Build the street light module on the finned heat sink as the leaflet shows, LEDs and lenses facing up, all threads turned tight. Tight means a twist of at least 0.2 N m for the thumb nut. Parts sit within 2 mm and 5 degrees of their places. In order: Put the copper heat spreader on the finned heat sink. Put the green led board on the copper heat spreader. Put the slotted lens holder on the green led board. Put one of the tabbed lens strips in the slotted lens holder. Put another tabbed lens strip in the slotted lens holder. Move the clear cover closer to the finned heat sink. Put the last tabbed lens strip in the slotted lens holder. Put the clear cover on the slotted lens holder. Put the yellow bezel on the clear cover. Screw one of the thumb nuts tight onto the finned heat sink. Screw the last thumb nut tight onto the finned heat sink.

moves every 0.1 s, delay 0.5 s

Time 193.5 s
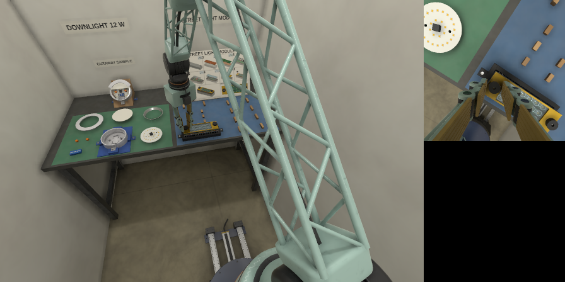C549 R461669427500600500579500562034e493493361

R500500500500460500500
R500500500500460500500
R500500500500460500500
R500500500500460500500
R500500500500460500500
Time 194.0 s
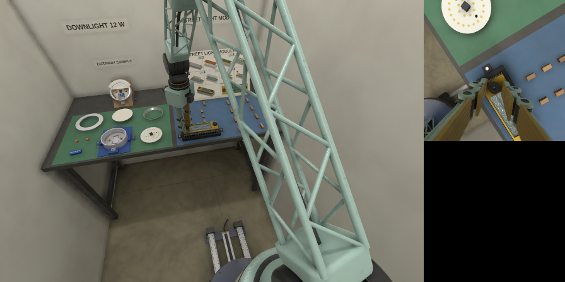C549 R461670427500600500531500595034e493493361

R500500500500460500500
R500500500500460500500
R500500500499460500500
R500500500499460500500
R500500500500460500500
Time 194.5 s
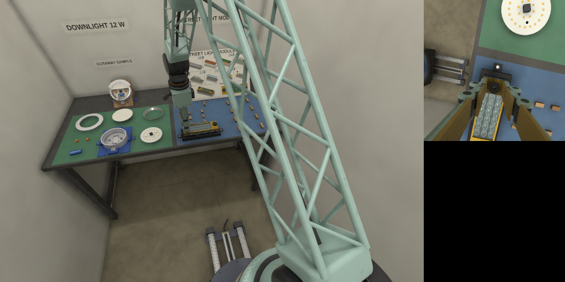C549 R461670427500600500457500590034e493493360

R500500500500460500500
R500500500500460500500
R500500500500460500500
R500500500500460500500
R500500500500460500500
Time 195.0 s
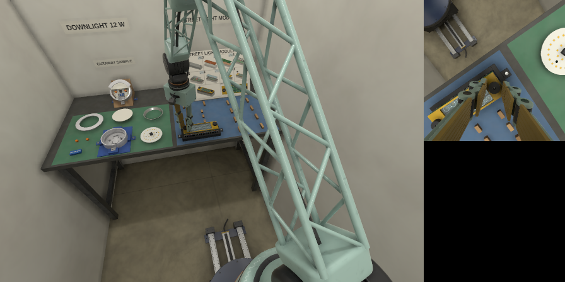C549 R461670427500600500407500537034e493493361

R500500500500460500500
R500500500500460500500
R500500500500461500500
R500500500500460500500
R500500500500460500500
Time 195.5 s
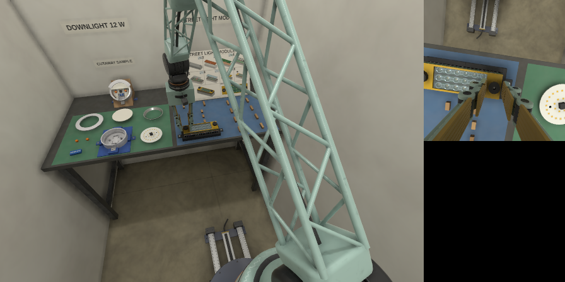C549 R461670427500600500407500463034e493493361

R500500500500460500500
R500500500500460500500
R500500500500460500500
R500500500499461500500
R500500500499460500500
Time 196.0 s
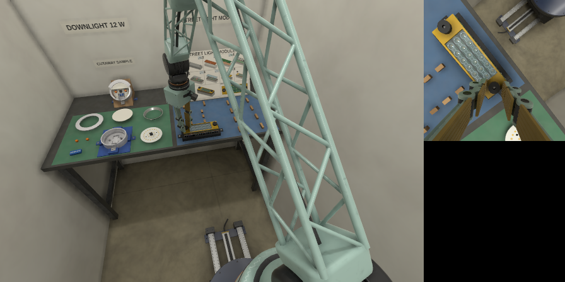C549 R461670427500600500457500410034e493493360

R500500500500460500500
R500500500500460500500
R500500500500460500500
R500500500500460500500
R500500500500460500500
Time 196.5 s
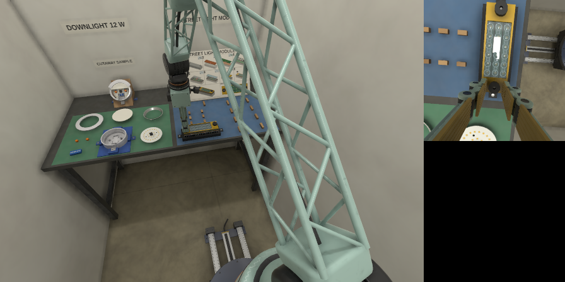C549 R461670427500600500530499405034e493493361

R500500500500460500500
R500500500500460500500
R500500500500462500500
R500500500500465500482
R500500500500476500500
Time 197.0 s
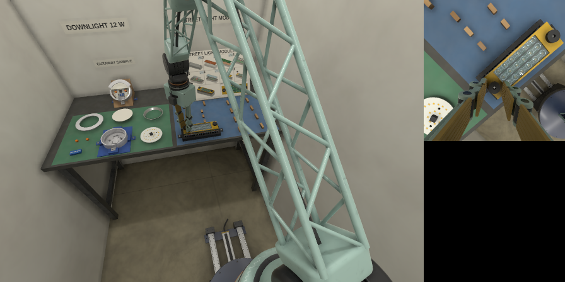C549 R461670427501600500587499451034e493493361

R500500500500489500500
hold
hold
hold
R500500500500517500500
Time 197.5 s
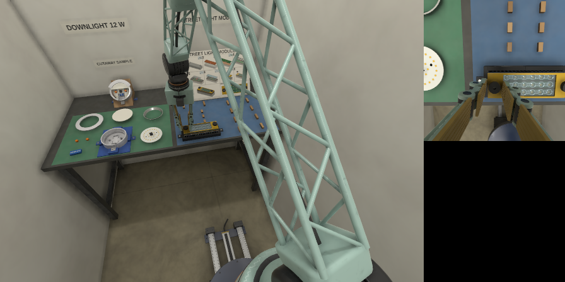C549 R461670427501600500598499518033e493493360

R500500500500534500500
R500500500500541500500
R500500500500540500490
R500500500500540500500
R500500500500540500500
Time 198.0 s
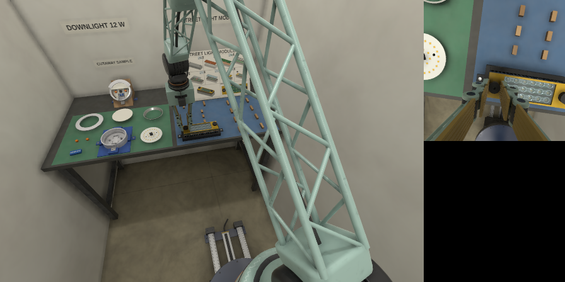C549 R461670427501600500599499514024e493493360

R500500500500540500500
R500500500500540500500
R500500500500540500500
R500500500500540500500
R500500500500540500500
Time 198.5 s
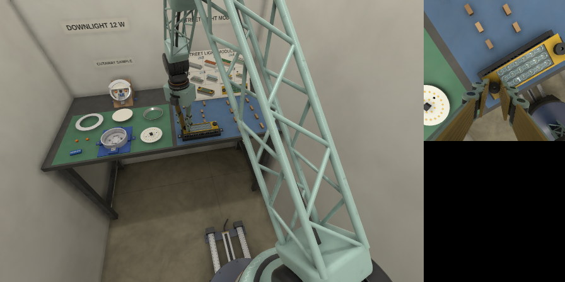C549 R461670427500600500581499442024e493493361

R500500500500540500500
R500500500500540500500
R500500500500540500500
R500500500500540500500
R500500500500540500500
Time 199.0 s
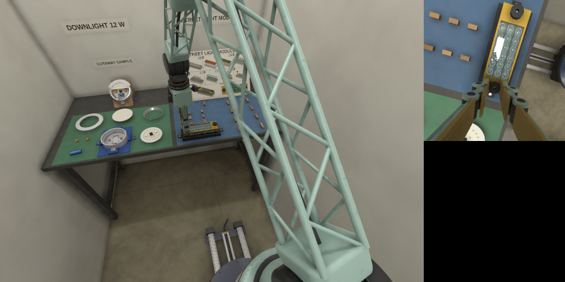C549 R461670427500600500520500402024e493493361

R500500500500540500500
R500500500500540500500
R500500500500540500500
R500500500500540500500
R500500500500540500500
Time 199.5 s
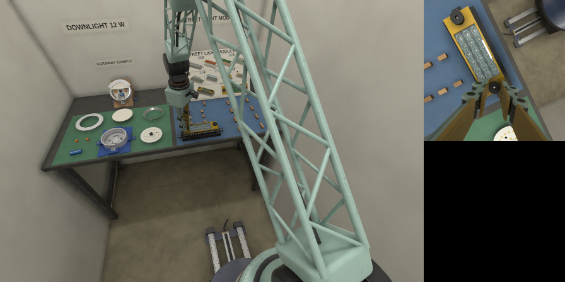C549 R461670427500600500448500415024e493493361

R500500500500540500500
R500500499500540500500
R500500499500540500500
R500500500500540499500
R500500500500540499500
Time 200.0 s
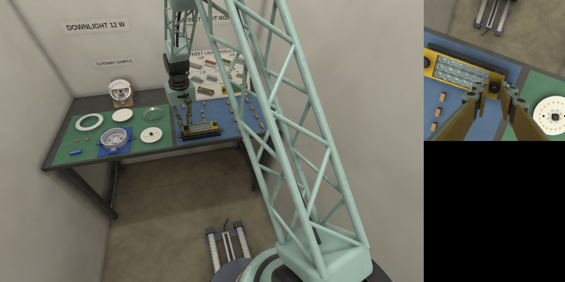C549 R461670427500600500404500474024e493493361

R500500500500540500500
R500500500500540500500
R500500500500540500500
R500500500500540500500
R500500500500540500500
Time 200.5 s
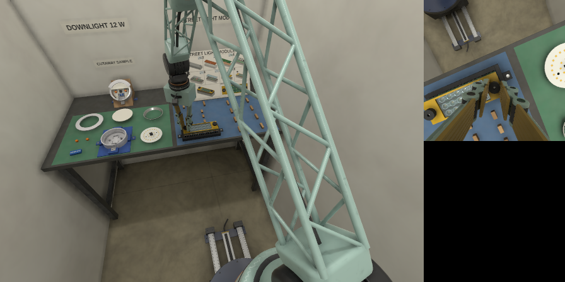C549 R461670427501600500411500546024e493493361

R500500500500540500500
R500500500500540500500
R500500500500540500500
R500500500500540500500
R500500500500540500500
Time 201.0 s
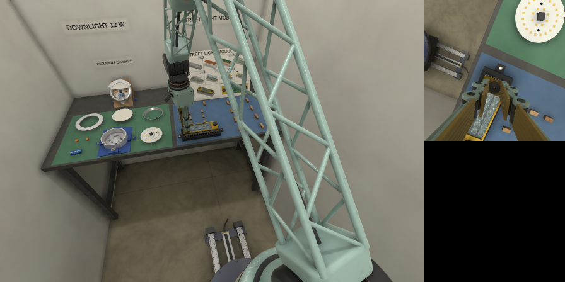C549 R461670427500600500467500594024e493493361

R500500500500540500500
R500500500500537500500
R500500500500533500510
R500500500500522500500
R500500500500509500500
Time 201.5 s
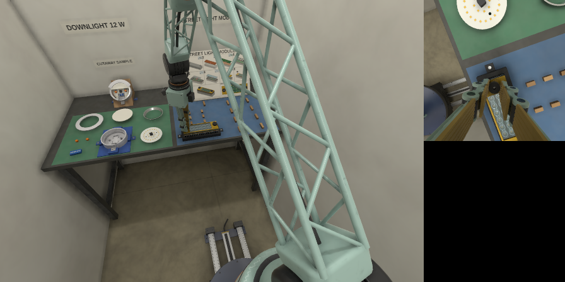C549 R461670427500600500540500591024e493493361

hold
R500500500500499500500
R500500500500486500500
R500500500500470500500
R500500500500460500500
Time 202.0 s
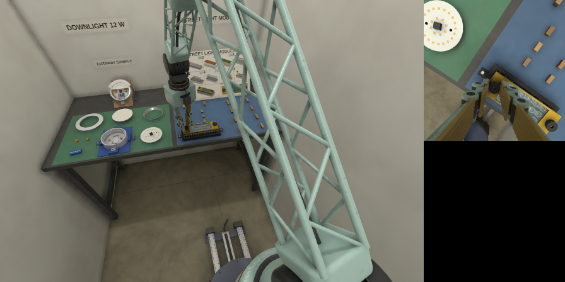C549 R461670427500600500578500562034e493493361

R500500500500458500500
R500500500500459500500
R500500500500459500500
R500500500500459500500
R500500500500459500500
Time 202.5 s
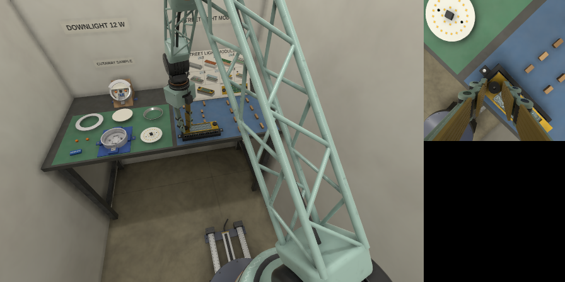C549 R461670427500600500551500586034e493493361

R500500500500459500500
R500500500499459500500
R500500500499459500500
R500500500500459500500
R500500500500458500500
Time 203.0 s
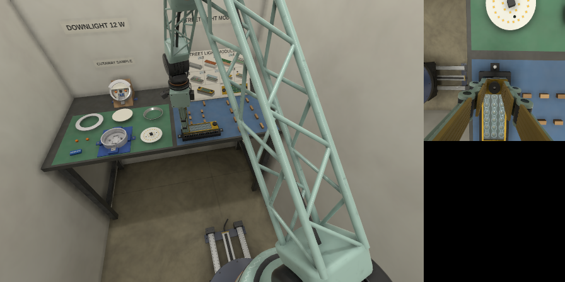C549 R461670427500600500476500597034e493493361

R500500500500458500500
R500500501500459500500
R500499500500459500500
R500500500500459500500
R500501500500459500500
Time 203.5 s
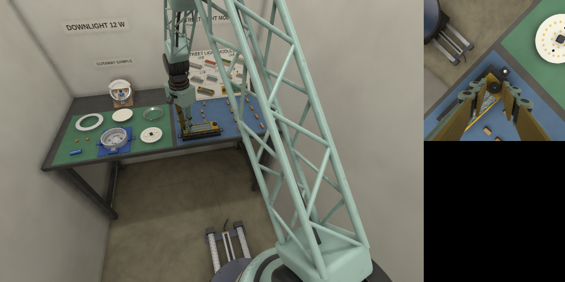C549 R461670427500600500415500552034e493493361

R500500500500459500500
R500500500500459500500
R500500500499459500500
R500500500499459500500
R500500500500461500500
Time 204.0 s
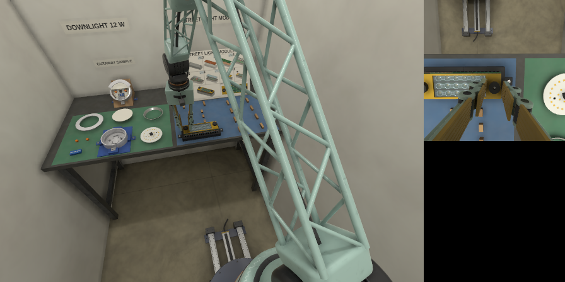C549 R461670427500600500403500478034e493493361

R500500500500465500482
R500500500500479500500
hold
hold
R500500500500500500500
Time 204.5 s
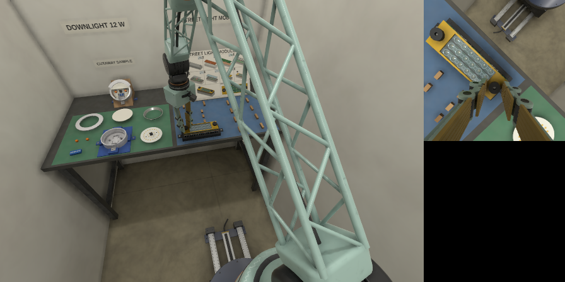C549 R461670427500600500445500417034e493493361

hold
hold
hold
hold
hold
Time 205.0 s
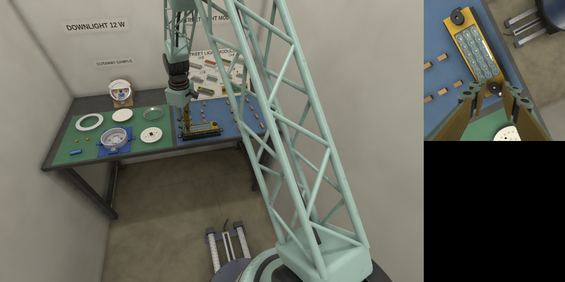C549 R461670427500600500462500408034e493493361

R500500500500503500500
R500500500500515500500
R500500500500528500500
R500500500500537500500
R500500500500540500500
R500500500500541500500
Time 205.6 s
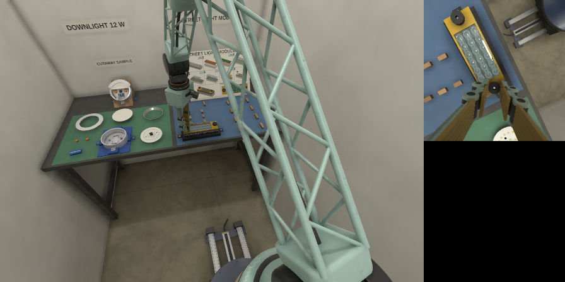C549 R461670427500600500461500408024e493493361

R500500500500541500500
R500500500500541500500
R500500500500540500500
R500500500500538500500
R500500500500533500500
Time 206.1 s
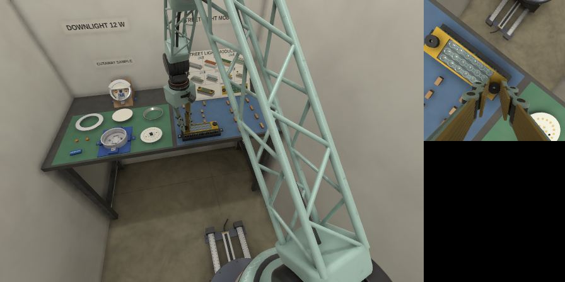C549 R461670427500600500416500445024e493493361

R500500500500520500500
hold
hold
hold
R500500500500508500500
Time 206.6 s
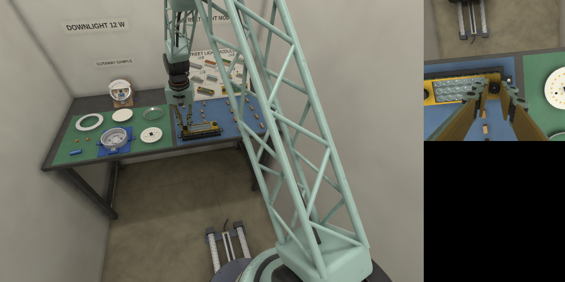C549 R461670427500600500401500515024e493493361

R500500500500515500500
R500500500500518500500
R500500500500518500500
R500500500500519500500
R500500500500518500500
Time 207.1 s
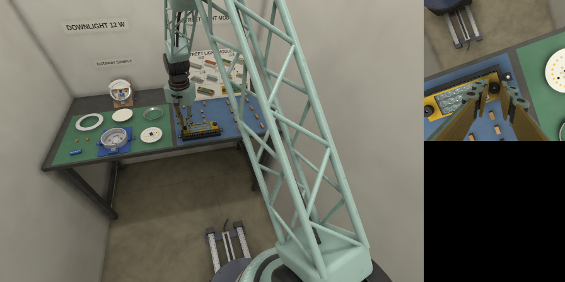C549 R461670427500600500404500528024e493493361

R500500500500513500500
R500500500500509500500
R500500500500507500500
R500500500500507500500
R500500500500507500500
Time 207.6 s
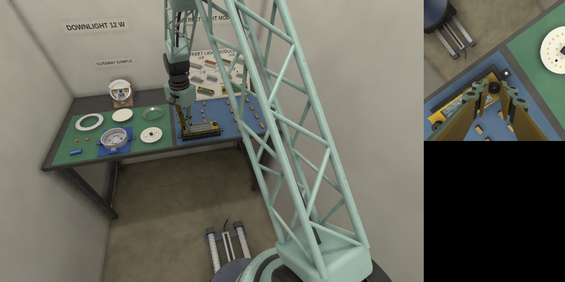C549 R461670427500600500419500558024e493493361

R500500500500507500500
R500500500500511499500
R500500500500517499500
R500500500500519500500
R500500500500518501500
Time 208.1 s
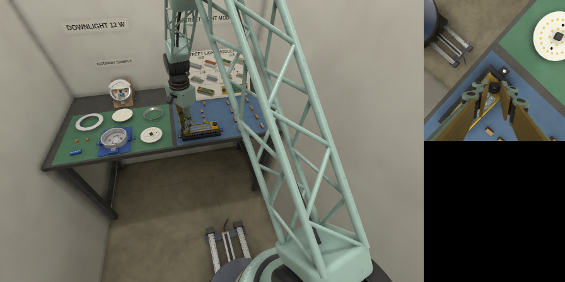C549 R461670427500600500429500570024e493493361

R500500500500496500500
hold
hold
hold
hold
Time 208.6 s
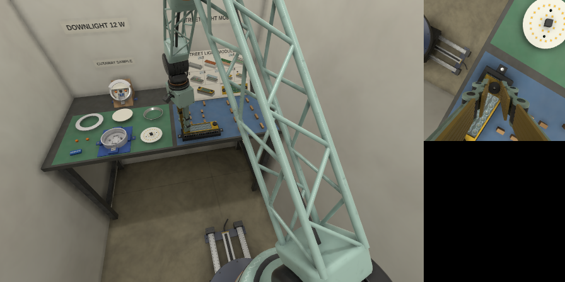C549 R461670427500600500448500585024e493493361

R500500500500509500500
R500500500500517500500
R500500500500521500500
R500500500500522500500
R500500500500523500500
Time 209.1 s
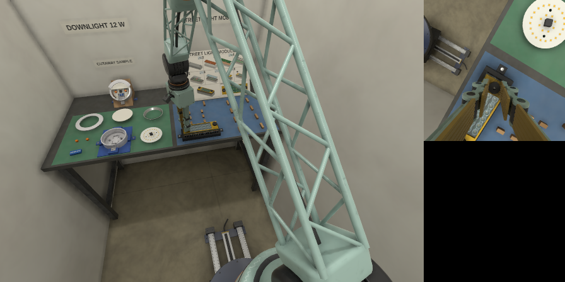C549 R461670427501600500443501582024e493493361

R500500500500523500500
R500500500500522500500
R500500500500521499500
R500500500500521499500
R500500500500520500500
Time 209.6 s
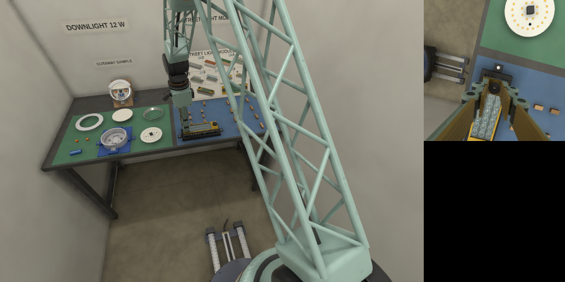C549 R461670427500600500476500597025e493493361

R501500500500513500500
hold
R500500500500501500500
hold
R500500500500500500515
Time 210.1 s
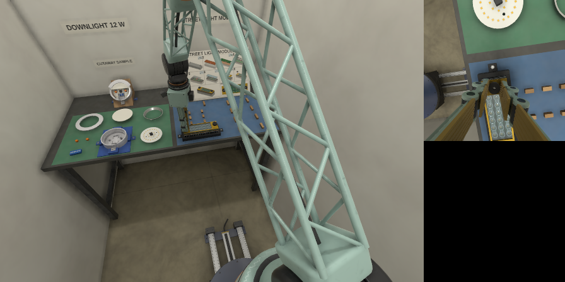C549 R461670427501600499514500599025e492493361

hold
hold
hold
hold
hold
hold
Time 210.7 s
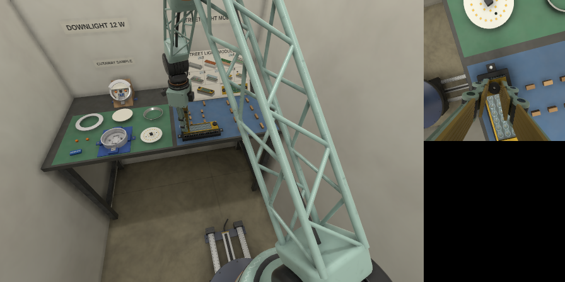C549 R461670427501600499518500598026e492493361

hold
R500493500
R500486500500500500540
R500478499500500500540
R500474500500500500540
R500465500500500500540
R500459500500500500540
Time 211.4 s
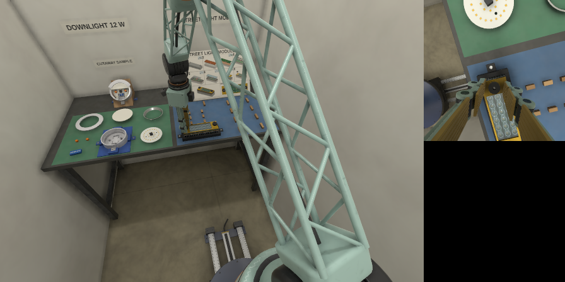C549 R461669427501600499518500598040e493493360

R500462500500500500540
R500470500499500500533
R500480500
R500488500
R499495501
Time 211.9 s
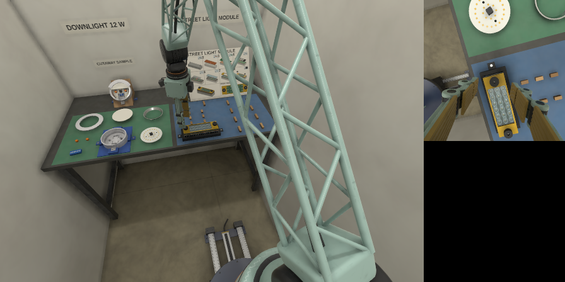C549 R461653427500600500518500598087e496483352

R500498500
R500500500
hold
hold
hold
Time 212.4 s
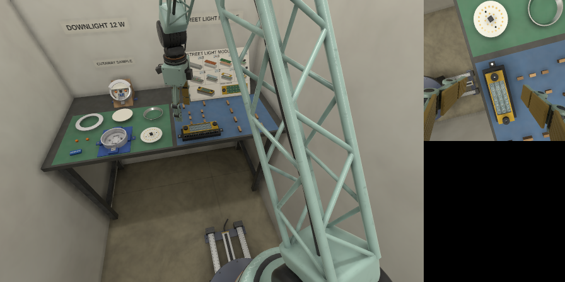C549 R461642427500600500518500598120e499479348

hold
hold
hold
hold
hold
